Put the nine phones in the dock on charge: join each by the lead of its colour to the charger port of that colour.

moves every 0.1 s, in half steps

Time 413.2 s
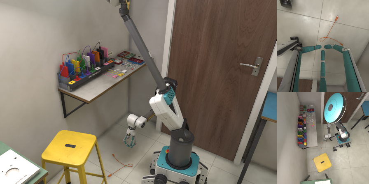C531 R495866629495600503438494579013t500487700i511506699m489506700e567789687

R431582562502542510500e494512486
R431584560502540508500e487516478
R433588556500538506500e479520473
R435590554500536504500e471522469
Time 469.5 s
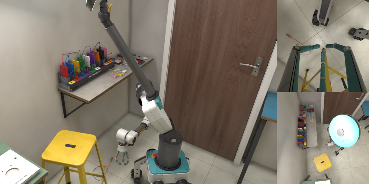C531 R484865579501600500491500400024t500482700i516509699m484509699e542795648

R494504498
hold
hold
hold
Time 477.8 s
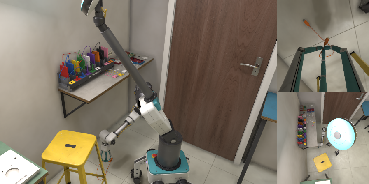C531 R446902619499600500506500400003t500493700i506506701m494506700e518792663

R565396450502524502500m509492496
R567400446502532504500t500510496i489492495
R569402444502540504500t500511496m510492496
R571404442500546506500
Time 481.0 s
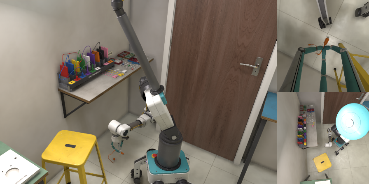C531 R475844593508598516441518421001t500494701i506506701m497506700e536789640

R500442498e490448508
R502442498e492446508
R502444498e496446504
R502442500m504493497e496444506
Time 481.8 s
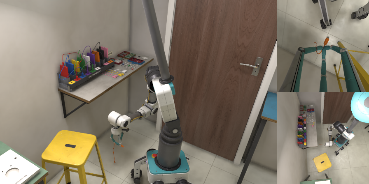C531 R475825593509598516441518421001t500494701i506505700m497506699e535771641

R500444498e500446498
R502444498e502446496
R502446500t500509497m505493497e504446498
R502446500e504446498
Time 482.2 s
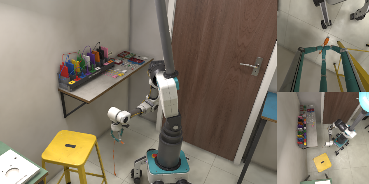C531 R475816593509598516441518421001t500494701i506505700m497506699e536762640

R502448500e502446498
R502446498e502446500
R502448500e502446500
R502448500e502446500
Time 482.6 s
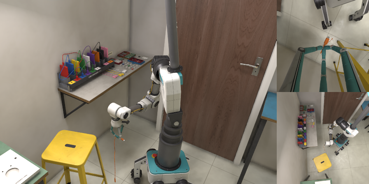C531 R475807593509598516441518421001t500494701i506505700m497506699e536753640

R502448500e502446498
R502444498e502446498
R502446498e502446498
R502446498e500446500
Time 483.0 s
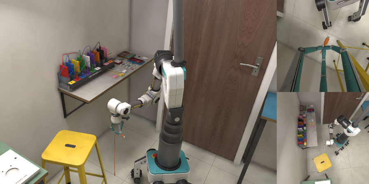C531 R475800593509598516441518421001t500494701i506505700m497506699e537744639

R502450500e502446500
R502446500e500446500
R502448500e502446498
R502446498e500446498
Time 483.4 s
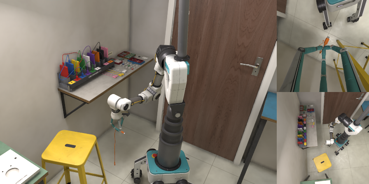C531 R476790593509598516441518421001t500494701i506505700m497506699e537735639

R502450498e500446498
R504448498e500446500
R504450498500500498500e500446500
R504446500e500446500
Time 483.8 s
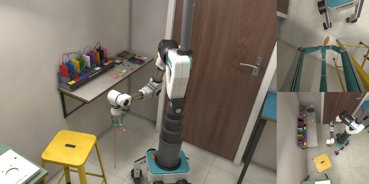C531 R476782593509598516441518421001t500494701i506505700m497506699e538726639

R502448500e500446500
R502448500e502446500
R502448498e502446500
R502448498e502446500
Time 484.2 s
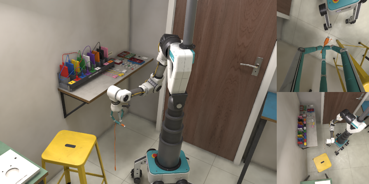C531 R476773593510598516441519421001t500494701i506505700m497506699e538717639

R502448498e500446500
R504448498e500446500
R504450498e502446502
R502456500e502446502
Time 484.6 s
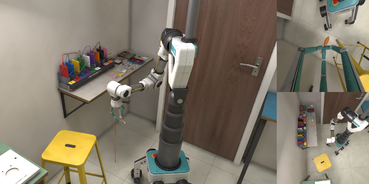C531 R476765593510598516441519421001t500494701i506505700m497506699e538708638

R502464500e502452502
R502472500e500464502
R502482498e500478502
hold
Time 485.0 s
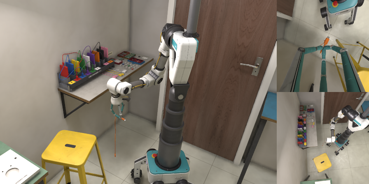C531 R476760593510598516441519421001t500494701i506505700m497506699e538701639

hold
hold
hold
hold
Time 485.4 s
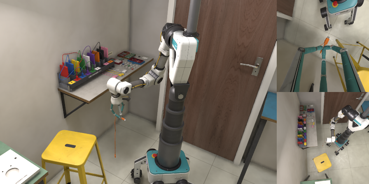C531 R476760593510598516441519421001t500494701i506505700m497506699e538701639

hold
hold
R502494500
R502486498e498488500
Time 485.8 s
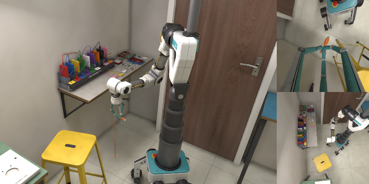C531 R476760593510598516441519421001t500494701i506505700m497506699e538701639

R502470498e498472500
R500452498e498456500
R502438498e498448500
R502432500e498446500
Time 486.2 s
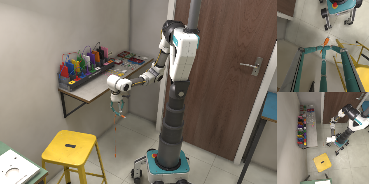C531 R476753593510598516441519421001t500494701i506505700m497506699e538695638

R502438500e498446500
R502444498e498446502
R502446498e498446502
R502448498502500500500e498446502
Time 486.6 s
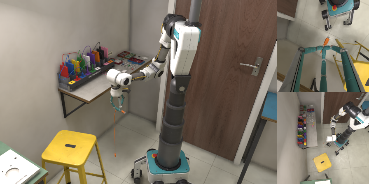C531 R476743593510598516441519421001t500494701i506505700m497506699e538686638

R502446500e500446502
R502448500e500446502
R502458498e502446502
R502474498
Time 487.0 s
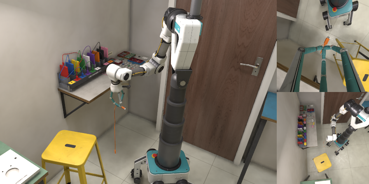C531 R476735593510598517441519422001t500494701i506505700m497506699e538677638

hold
hold
hold
hold
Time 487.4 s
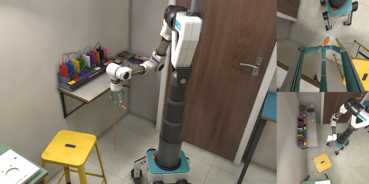C531 R476734593510598517441520422001t500494701i506505700m497506699e538675638

hold
hold
hold
B501498497
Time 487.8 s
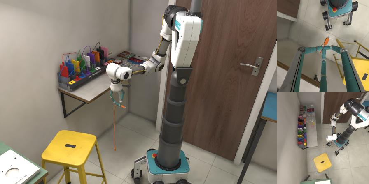C531 R476734593510598517441520422001t500494701i506505700m497506699e538675638

B505494487
B510489472
B515483457
B519478445
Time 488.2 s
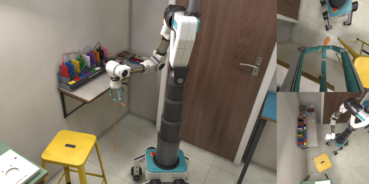C531 R475734603511598517435520426001t500494701i506505700m497506699e540675645

B522474436
B523473431
B523473430
B523474433
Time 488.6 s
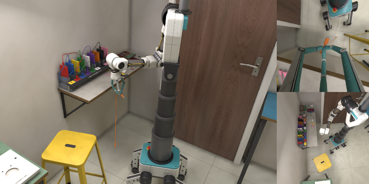C531 R474734633514598513422519441001t500494701i506505700m497506699e547675660

Rt500508497i493494497m503494498 B521477440
B517481450
B512486463
B507492478
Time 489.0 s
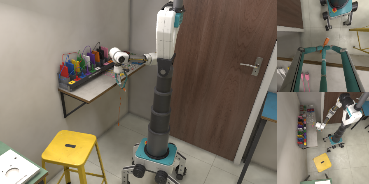C531 R478734655516598511414519454001t500494700i506505700m497506699e553675669

hold
hold
hold
hold
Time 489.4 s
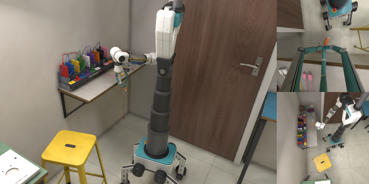C531 R478734656516598511413520455001t500494700i506505700m497506699e553675670

hold
hold
hold
hold
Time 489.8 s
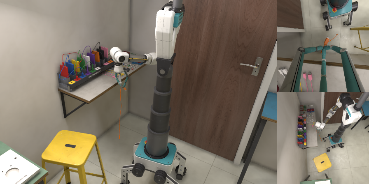C531 R478734656516598511413520455001t500494700i506505700m497506699e554675670

hold
hold
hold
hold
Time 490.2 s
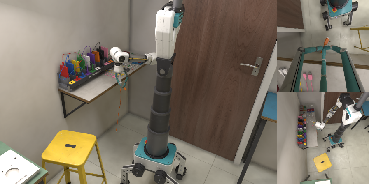C531 R478734656516598511413520455001t500494700i506505700m497506699e554675670

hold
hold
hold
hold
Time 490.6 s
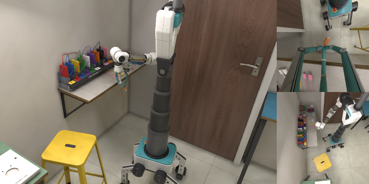C531 R478734656516598511413520455001t500494700i506505700m497506699e554675670

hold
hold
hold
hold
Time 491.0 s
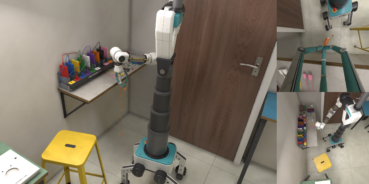C531 R478734656516598511413520455001t500494700i506505700m497506699e554675670

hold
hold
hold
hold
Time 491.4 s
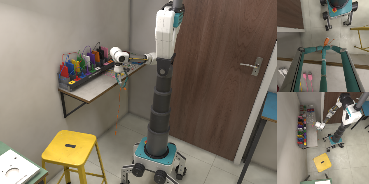C531 R478734656516598511413520455001t500494700i506505700m497506699e554675670

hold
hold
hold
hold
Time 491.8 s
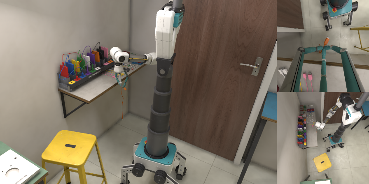C531 R478734656516598511413520455001t500494700i506505700m497506699e554675670

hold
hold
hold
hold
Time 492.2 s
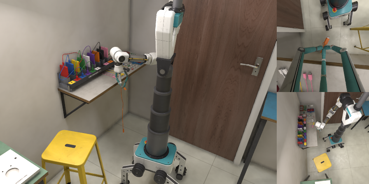C531 R478734656516598511413520455001t500494700i506505700m497506699e554675670

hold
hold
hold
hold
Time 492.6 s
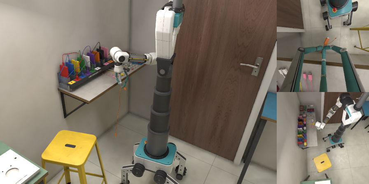C531 R478734656516598511413520455001t500494700i506505700m497506699e554675670

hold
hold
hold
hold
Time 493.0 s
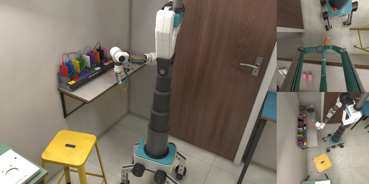C531 R478734656516598511413520455001t500494700i506505700m497506699e554675670

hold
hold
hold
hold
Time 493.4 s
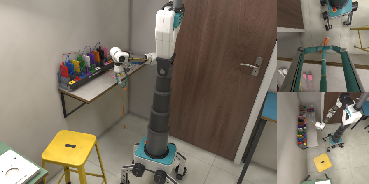C531 R478734656516598511413520455001t500494700i506505700m497506699e554675670

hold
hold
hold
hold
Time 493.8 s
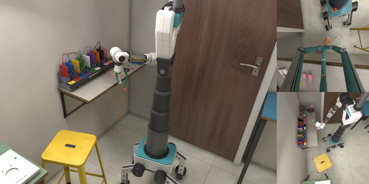C531 R478734656516598511413520455001t500494700i506505700m497506699e554675670

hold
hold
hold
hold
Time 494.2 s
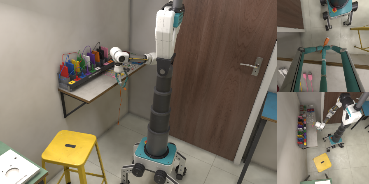C531 R478734656516598511413520455001t500494700i506505700m497506699e554675670

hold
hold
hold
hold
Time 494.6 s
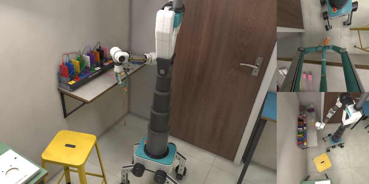C531 R478734656516598511413520455001t500494700i506505700m497506699e554675670

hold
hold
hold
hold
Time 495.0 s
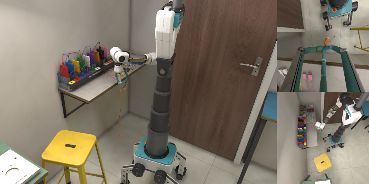C531 R478734656516598511413520455001t500494700i506505700m497506699e554675670

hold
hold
R498478492498502504500
R492456486494506510500
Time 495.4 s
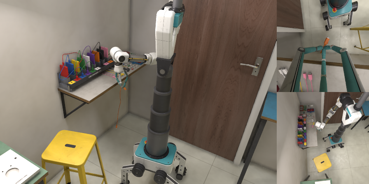C531 R478733656516598511413519455001t500494700i506505700m497506699e554675670

R487426478488510518500e508496510
R483406472483512522500e505490530
R479388467479514526500e501484542
R477380463477516527500e497482542
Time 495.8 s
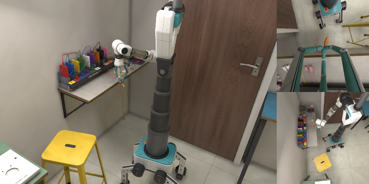C531 R474719651505600502409505460001t500494700i506505700m497506699e555674673

R475374461477516527500e491484536
R475374459477516525500e481482538
R473376459474514515500e455466563
R471376461472512503500e428448580
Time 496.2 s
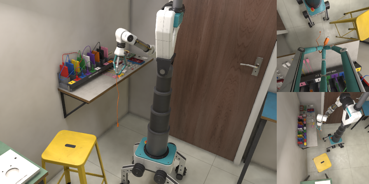C531 R469699644489599489406486469001t500494700i506505700m497506699e551670680

R469376461470510495500e414440580
R469374459472510495500i492493496m504493497e412434572
R469376457474510497500t500509497i491493496m505493497e418428572
R471376457476510499500t500510496i490492495m506492496e424416576
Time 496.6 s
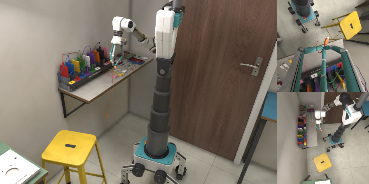C531 R463678637489596474404483478001t500494700i506505700m497506699e536660693

R471376457476512501500i489492495m507492496e430406578
R471376455478512503500e434396576
R471376453478514503500e442390573
R471378453480514506500t500511496e448382569
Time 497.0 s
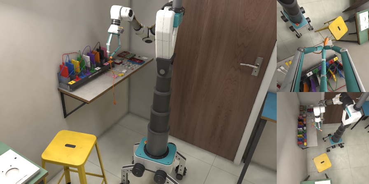C531 R458660630486592465403480486001t500494700i506505700m498506699e523643705

R471378453480516508500e455396553
R471378453480516508500e453424527
R471378453478518509500
R471378453478518509500
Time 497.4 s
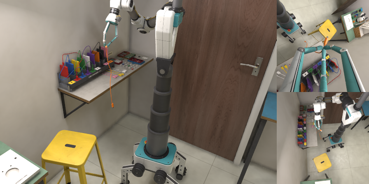C531 R452636621478586455403474499001t500494700i506505700m497506699e514628710

R471380455478518511500
R471386457480518514500
R469402465482518514500
R465420473486516514500
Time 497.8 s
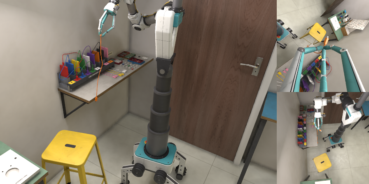C531 R445617614466579448406468513001t500494700i506505700m497506699e505622708

R460438483490510510500
R458452489494506506500
R454462495
R452470499498502502500
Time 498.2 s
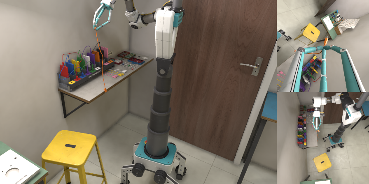C531 R438608613461575446408465519001t500494700i506505700m497506699e500618705

R450474503
R448478505
R448480507
R448484507e484494488
